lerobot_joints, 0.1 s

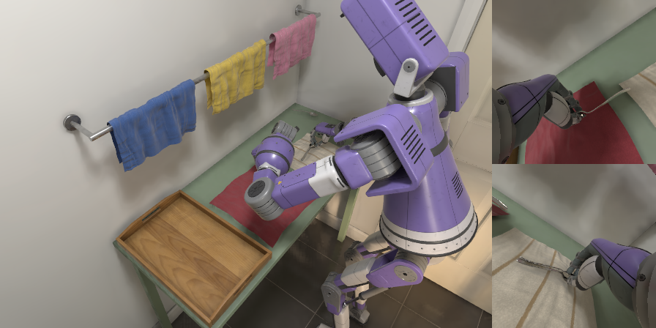R joints -1 22 -5 123 -4 -48 29, 411 -235 32, 31 -2 -95, 95 -9 31, 5, tips 15 38 124, 24 57 125, 6 59 125, -10 43 56. L joints 66 31 -70 108 26 -88 72, 461 60 73, -14 -1 -99, -99 -7 14, 0, tips 15 -35 124, 24 -49 125, 6 -49 125, -10 -43 56. Torso joints 482. Base. Camera -116 832 972, 49 -55 -68, -76 -65 -2
{"right_j1.pos": -1.2, "right_j2.pos": 22.0, "right_j3.pos": -5.1, "right_j4.pos": 122.7, "right_j5.pos": -4.4, "right_j6.pos": -47.9, "right_j7.pos": 28.9, "right_grip.pos": 5, "right_thumb_x.pos": 15.1, "right_thumb_y.pos": 38.1, "right_thumb_z.pos": 124.2, "right_index_x.pos": 23.9, "right_index_y.pos": 57.0, "right_index_z.pos": 125.3, "right_middle_x.pos": 6.1, "right_middle_y.pos": 58.7, "right_middle_z.pos": 125.0, "right_ring_x.pos": -10.1, "right_ring_y.pos": 43.0, "right_ring_z.pos": 55.7, "left_j1.pos": 66.2, "left_j2.pos": 30.8, "left_j3.pos": -70.0, "left_j4.pos": 108.3, "left_j5.pos": 26.5, "left_j6.pos": -87.6, "left_j7.pos": 72.1, "left_grip.pos": 0, "left_thumb_x.pos": 15.2, "left_thumb_y.pos": -35.0, "left_thumb_z.pos": 123.8, "left_index_x.pos": 23.6, "left_index_y.pos": -49.1, "left_index_z.pos": 124.7, "left_middle_x.pos": 6.0, "left_middle_y.pos": -49.4, "left_middle_z.pos": 124.8, "left_ring_x.pos": -10.1, "left_ring_y.pos": -42.8, "left_ring_z.pos": 55.8, "t1.pos": 482.1, "forward.pos": 0.0, "left.pos": 0.0, "turn_left.pos": 0.0}

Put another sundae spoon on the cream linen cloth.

{"right_j1.pos": -1.2, "right_j2.pos": 22.0, "right_j3.pos": -5.1, "right_j4.pos": 122.8, "right_j5.pos": -4.5, "right_j6.pos": -47.9, "right_j7.pos": 28.9, "right_grip.pos": 19, "right_thumb_x.pos": 15.1, "right_thumb_y.pos": 29.1, "right_thumb_z.pos": 124.2, "right_index_x.pos": 23.9, "right_index_y.pos": 65.0, "right_index_z.pos": 125.3, "right_middle_x.pos": 6.1, "right_middle_y.pos": 66.7, "right_middle_z.pos": 125.0, "right_ring_x.pos": -10.0, "right_ring_y.pos": 42.0, "right_ring_z.pos": 59.7, "left_j1.pos": 66.2, "left_j2.pos": 30.9, "left_j3.pos": -69.9, "left_j4.pos": 108.3, "left_j5.pos": 26.5, "left_j6.pos": -87.6, "left_j7.pos": 72.1, "left_grip.pos": 0, "left_thumb_x.pos": 15.4, "left_thumb_y.pos": -41.1, "left_thumb_z.pos": 122.1, "left_index_x.pos": 22.3, "left_index_y.pos": -44.6, "left_index_z.pos": 122.9, "left_middle_x.pos": 5.6, "left_middle_y.pos": -45.5, "left_middle_z.pos": 122.8, "left_ring_x.pos": -10.1, "left_ring_y.pos": -42.8, "left_ring_z.pos": 55.8, "t1.pos": 482.1, "forward.pos": 0.0, "left.pos": 0.0, "turn_left.pos": 0.0}
